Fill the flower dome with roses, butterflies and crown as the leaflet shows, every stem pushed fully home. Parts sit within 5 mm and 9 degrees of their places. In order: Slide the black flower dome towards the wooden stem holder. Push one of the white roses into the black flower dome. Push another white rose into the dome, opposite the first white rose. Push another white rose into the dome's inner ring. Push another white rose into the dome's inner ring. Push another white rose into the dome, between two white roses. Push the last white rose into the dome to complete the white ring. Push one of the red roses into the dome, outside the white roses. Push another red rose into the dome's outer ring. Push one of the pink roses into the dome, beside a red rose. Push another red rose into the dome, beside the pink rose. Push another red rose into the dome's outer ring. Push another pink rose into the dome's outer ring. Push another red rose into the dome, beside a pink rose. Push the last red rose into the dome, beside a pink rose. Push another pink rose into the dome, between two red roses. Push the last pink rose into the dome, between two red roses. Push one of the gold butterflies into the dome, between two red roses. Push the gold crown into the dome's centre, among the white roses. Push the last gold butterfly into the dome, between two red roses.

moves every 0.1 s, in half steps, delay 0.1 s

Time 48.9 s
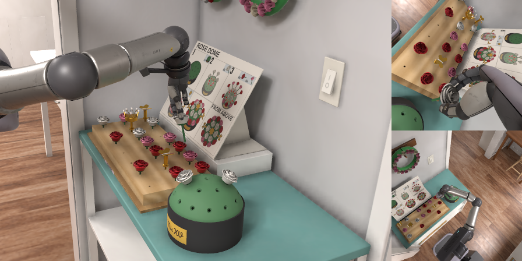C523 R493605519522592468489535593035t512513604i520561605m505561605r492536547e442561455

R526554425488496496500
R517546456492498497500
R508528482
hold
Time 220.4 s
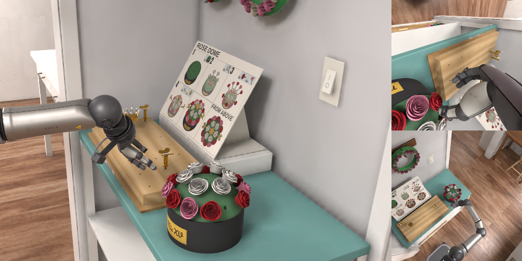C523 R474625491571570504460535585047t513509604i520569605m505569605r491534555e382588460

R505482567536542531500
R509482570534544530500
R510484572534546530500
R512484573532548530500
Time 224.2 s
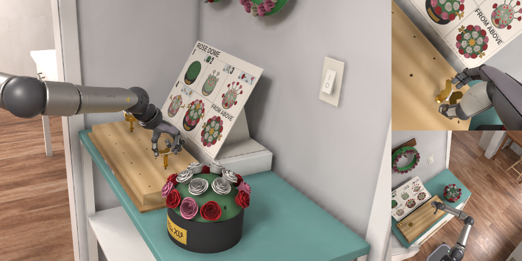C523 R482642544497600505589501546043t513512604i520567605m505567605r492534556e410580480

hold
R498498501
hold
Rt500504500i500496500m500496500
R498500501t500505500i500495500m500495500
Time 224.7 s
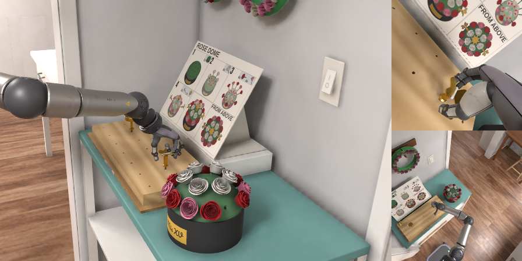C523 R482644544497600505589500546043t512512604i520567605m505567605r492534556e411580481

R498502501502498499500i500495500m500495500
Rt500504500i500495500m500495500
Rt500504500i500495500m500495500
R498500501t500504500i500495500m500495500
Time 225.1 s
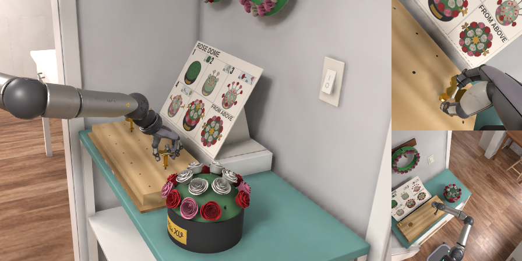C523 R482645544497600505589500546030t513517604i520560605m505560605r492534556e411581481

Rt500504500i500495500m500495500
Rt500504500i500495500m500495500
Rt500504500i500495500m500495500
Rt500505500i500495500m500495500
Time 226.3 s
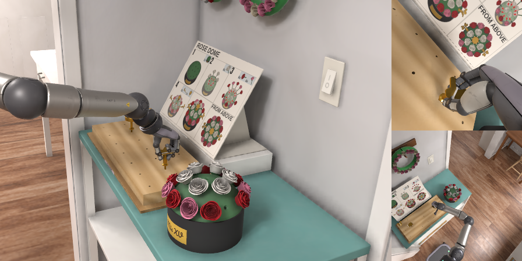C523 R482644544497600506589500546010t513525604i520550606m505545606r492534555e411581481

R496432502t500510498i499495499m500497498
R498418501r500500498
R498420501t501509498i499494498r500500498
R498444501r500500498
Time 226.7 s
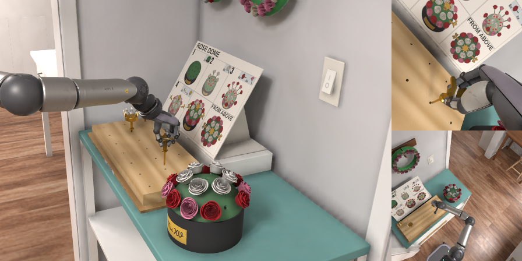C523 R482632544498600506589500546008t512527604i520549606m506545605r492534552e409578479

hold
Ri499496499r500500498
Rr500500498
Rt502510497r500500498
R498494501497502499500i498494498r500501498
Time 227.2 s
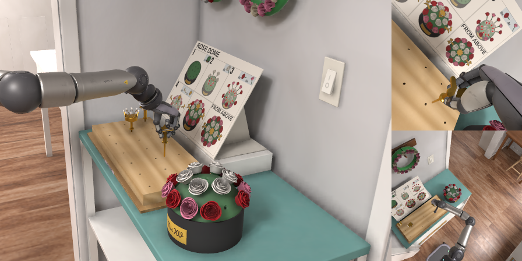C523 R482627544497600506589500546008t512527605i520549605m506545605r492534550e409577479

R498478501491512495500
R497462499485524491500
R497462493481536484500i499494498r500501499e501492502
R498470486476546477500
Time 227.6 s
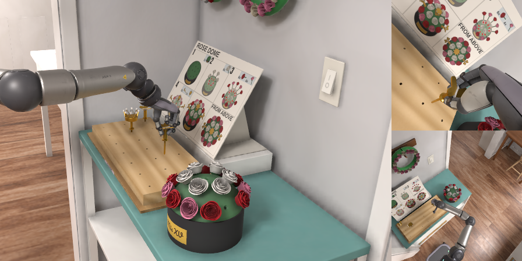C523 R482624543500600501591500541007t513527604i520549605m506545605r492535548e409575479

R498482479474550474500t502511497m499496499
R499488477475552471500t502512496m499496498
R500494474478552468500
R502498473479552465500i499493497
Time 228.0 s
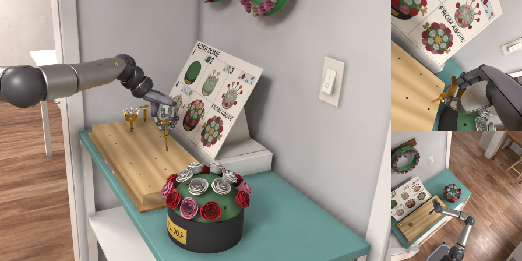C523 R483620539512598484599490513007t513527604i520548605m505545605r492536547e410574481

R501502471481550464500t501511497m500497499
R501502471482548462500
R501502471485546458500
R501504471486546456500
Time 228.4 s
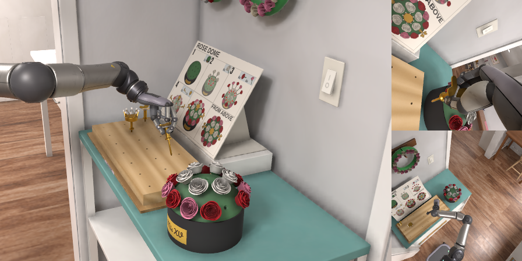C523 R484620533526591467593468484006t513528604i520548605m505544604r492536547e414573486

R501506470488544455500e524496544
R501510470488544455500e525488552
R502510469491542452500e526488559
R504510468492540449500e526492563
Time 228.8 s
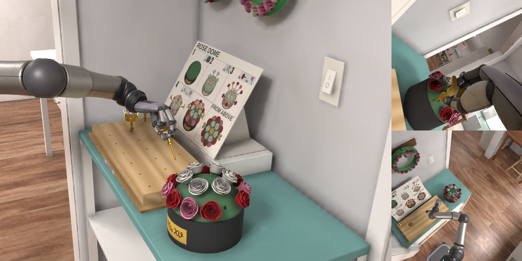C523 R484621527538579451574443464006t513528604i520548604m505544604r492536547e418573494

R506512467493536447500e524500566
R509516464494534448500e523508566
R515524462495528455500e519518557
R518528460496520463500e515528542
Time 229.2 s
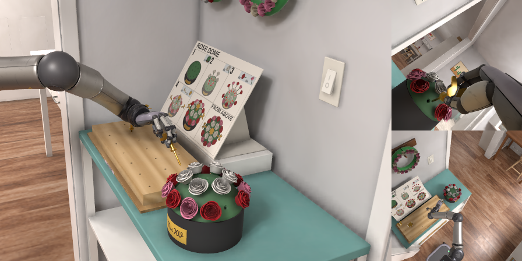C523 R486623520547563438541422453006t513528604i520548604m505544604r492536547e423572505

R515520472499512477500e507518523
hold
R499500498
hold
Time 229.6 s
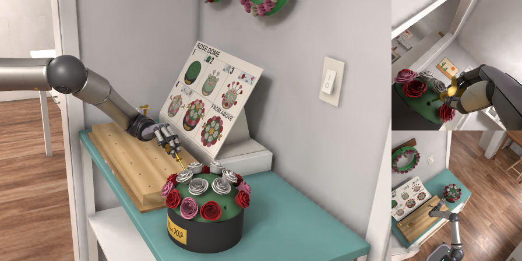C523 R489627515551553432523416451006t513528604i520548604m505544604r492536547e425576511

hold
hold
R499502498501500502500
R502504495502502504500
R504506494e500496506
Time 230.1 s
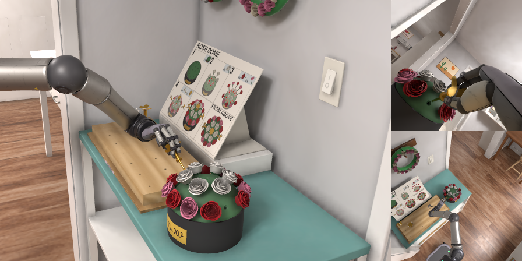C523 R489627514551554433523416451006t513528604i520548604m505544604r492536547e425576511

R506506493501502502500e501498508
R504506494e501498508
R503506492e501498508
R503506492
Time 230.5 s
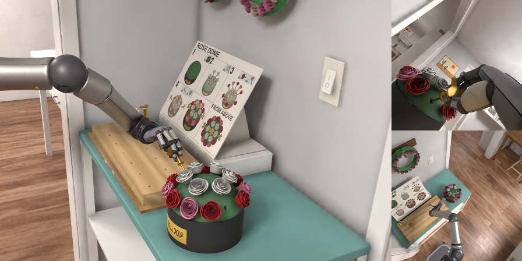C523 R491629513549555432524417450006t513528604i520548604m505544604r492536547e425576512

R505504491t500512497i499494499
R505506491
R503506492
R503506492e500498506
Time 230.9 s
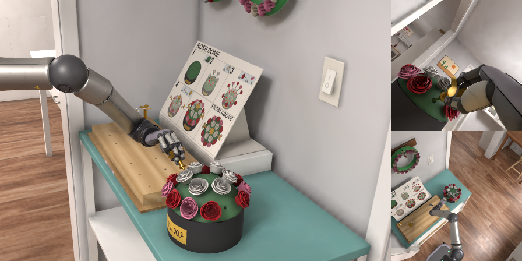C523 R492630511549555432524417450006t512527604i520548605m505545605r492536547e425576513

R503504492
R503504492
R503506492
R503506492e501500508
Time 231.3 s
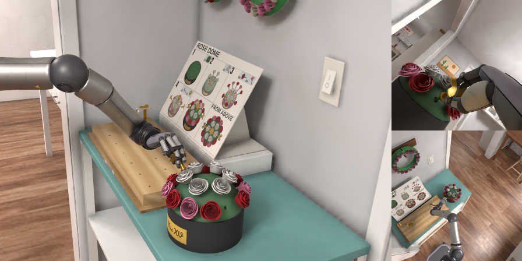C523 R493632510549555432524417450006t512527604i520548605m505545605r492536547e425576514

R503506492
R503506492t502512496i498493497m500498499
R503506492
R505506491e501502508
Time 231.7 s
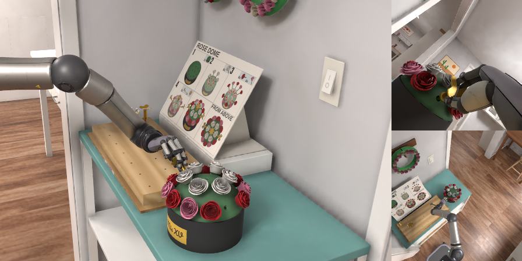C523 R494633508549555432524417450006t512528604i520548605m505545605r492536547e425576515

R505506491
R503504492
R503506492
R503506492
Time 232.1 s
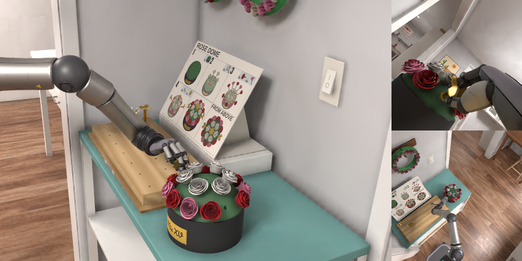C523 R495635506549555432524417450006t512528604i520548605m505545605r492536547e426577516

R503506492
R502504495
hold
hold
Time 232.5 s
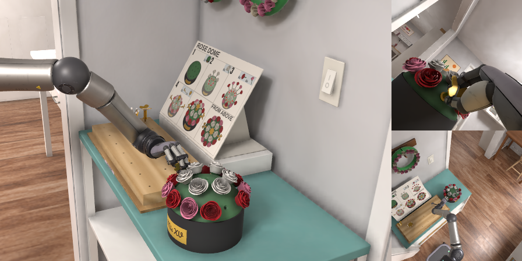C523 R496636505549555432524417450006t512528604i520548605m505545604r492536547e426578516

Rt502510497
R499502498t501505499i499497499m500499500
Rt500499500i500501500m500501500
Rt500498500i500501500m500502500
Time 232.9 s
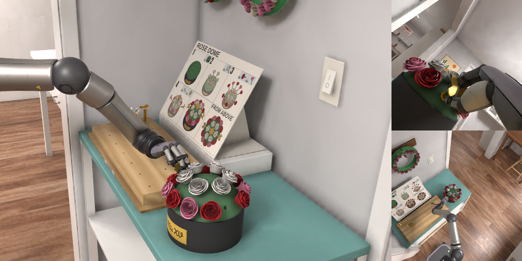C523 R496636505549555432524417450006t512528604i520549605m505545605r492536547e426578516

Rt500497500i500502500m500503500
Rt500496500i500504500m500504500
R497498503t500491500i500509500m500512500r500500502
Rt500488500i500514500m500517500r500499505
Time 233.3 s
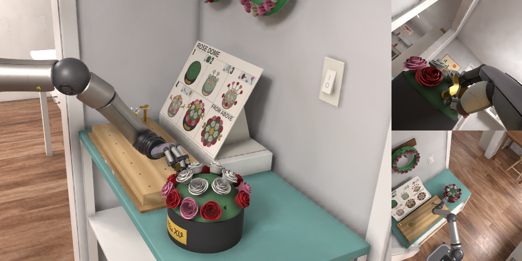C523 R496636504549555432524417450014t512524604i520552605m505549604r492536547e426578516

Rt500491500
Rr500499505
R497496503r500499504
R491490510
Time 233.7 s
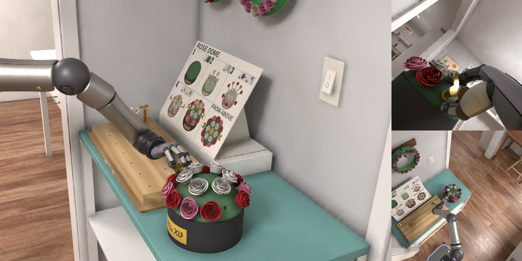C523 R496636505549555432524417450038t512514604i520565605m505565605r492534553e426578516

R486482519
R478472531r500500501e500472515
R473464539e498462522
R468460543e496458523
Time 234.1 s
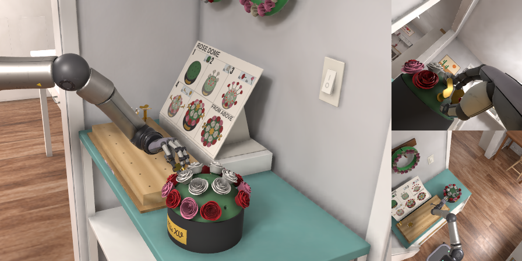C523 R494633508549555432524417450039t512514604i520565605m505565605r492534555e426576517

R469462541e496462521
R478474526e495472515
R490486513
hold
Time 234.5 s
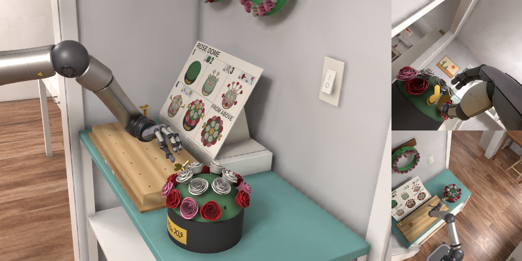C523 R489628515549555432524417450039t512514604i520565605m505565605r492534555e425569520

hold
R487492527506494515500
R478488548511490526500
R479486545509490522500
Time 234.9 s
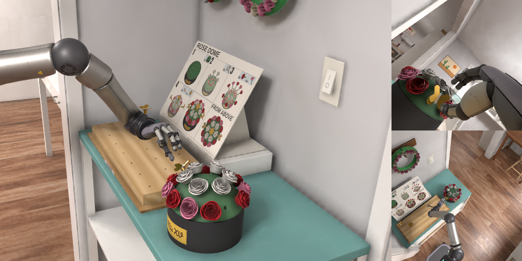C523 R489628516548557433526418449039t512514604i520565605m505565605r492534555e425568521

R488492524505496511500
hold
hold
hold
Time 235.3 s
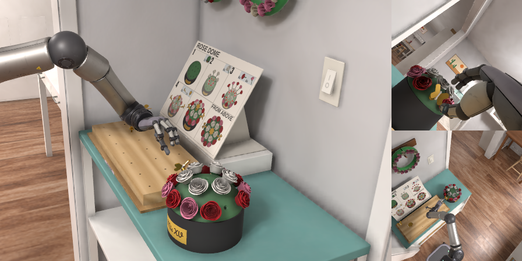C523 R487627522545564438536423447039t512514604i520565605m505565605r492534555e423564521

Rm500500501
Rt500497501i499504501m500496499
Rt500490502i497512502m499486491
Rt501482500i496516500m499475475
Rt501481498i495518498m500478467
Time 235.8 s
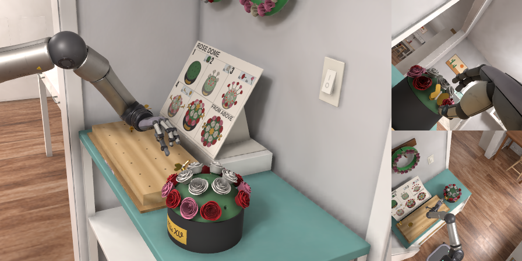C523 R487626522545564438536423447043t512510605i519571606m505559602r492534555e423564521

Rt501486497i496513497m501487469
Rt500492498i497507498m501496483
Rm501499493
Rm500500497
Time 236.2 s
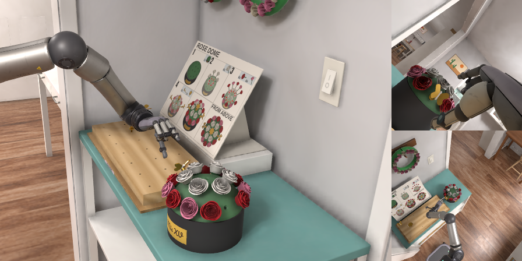C523 R487626522545564438536423447060t513490603i513589604m505537564r492534555e423564521

hold
R492496512502498506500t500510502i500493502m500500499
R483492533509492516500i500489502
R471484561513486527500t500509501i500492501e491472493
R459480590517484532500i500496500e489468500
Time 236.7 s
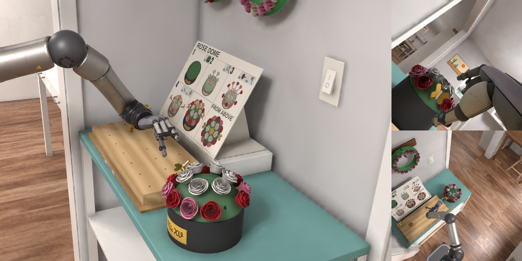C523 R486626524543567440540426446051t513496604i513582606m505537562r492534555e423562521

R452476610517482532500e489468515
R447476625517480532500t500507501i500493501m500500499r500500499e490470528
R445476630519480531500t500502500i500499500m499500500r499500500e490476534
R443476631518482529500t500506500i500496500m500500499r500500499e490480539
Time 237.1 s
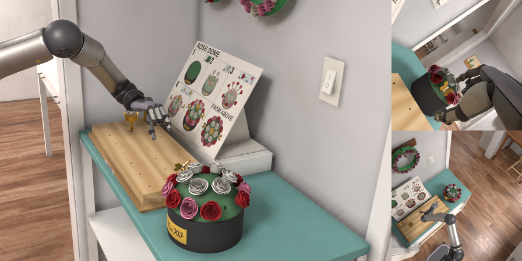C523 R479624539536579450557439445044t513501605i513578606m505537562r492534555e421556523

R443478631519480527500t500508500i500493500m500500497r500500497e492486544
R441478632519480527500t500497499i500502499m500500501r500500501e491488547
R441480632519480527500e492492549
R441482632521480526500t500493500m500500502r500500502e492498551
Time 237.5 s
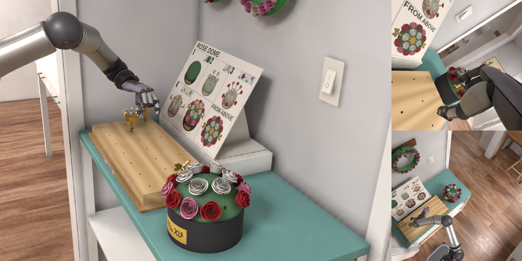C523 R468620567525591466575460447033t513508605i513572606m505537560r491534554e419553530

R443486631523478525500e491502553
R443492631523476525500e491506553
R446502628525474524500e494514550
R447520621528474526500e498524544
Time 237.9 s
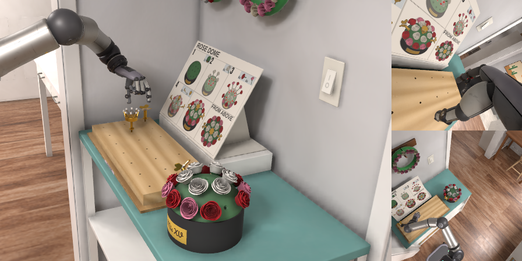C523 R459618588515597479585477453043t513501605i513577605m505537562r491534556e418553540

R457540597526476522500e503530529
R473558561521482515500e509534516
R487558527514490507500e510530504
R495536509
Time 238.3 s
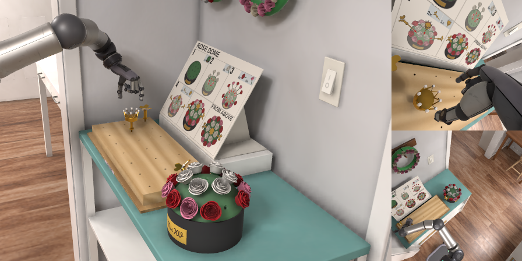C523 R449624610501600497594498465043t513501605i513577605m505537562r491534556e418558547

R498514501503498501500
hold
hold
hold
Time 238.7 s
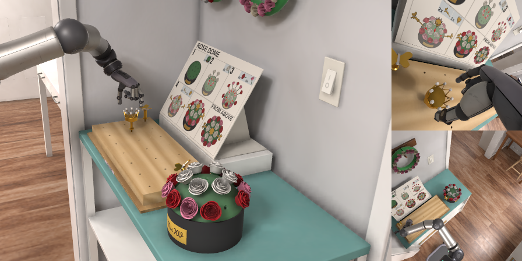C523 R449629611500600500595500467043t513501605i513577605m505537562r491534556e419561547

hold
hold
R497500499
hold
hold
R497498499
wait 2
R501504502
R502510506
R502526506
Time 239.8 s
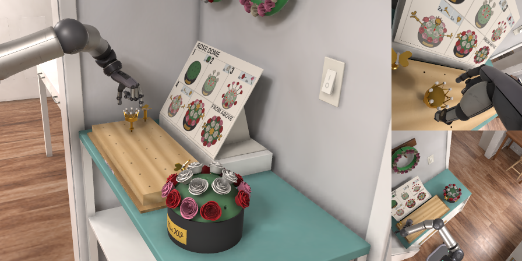C523 R449629611500600500595500467043t513501605i513577605m505537562r491534556e419561546

R502536504
R498542501
R498540501
R497526499499500498500
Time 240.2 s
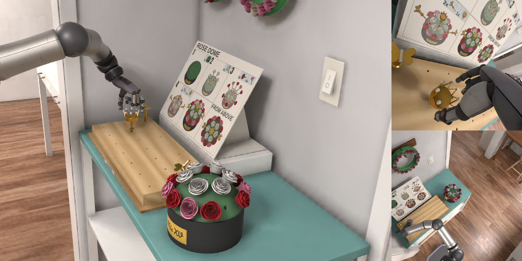C523 R450635611500600500595500467043t513501605i513577605m505537562r491534556e419563548

R498510501
hold
hold
hold
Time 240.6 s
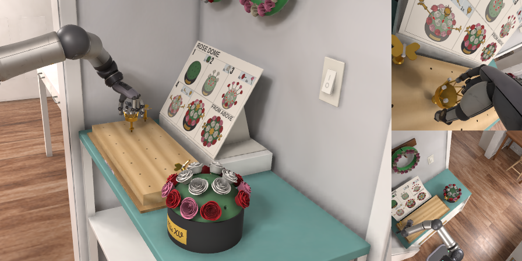C523 R450638611500600500595500467043t513501605i513577605m505537562r491534556e419565549

R497502499t500503500i500493501
R497504499501500502500
Ri500494500
R498502501t500503500
Ri500497500
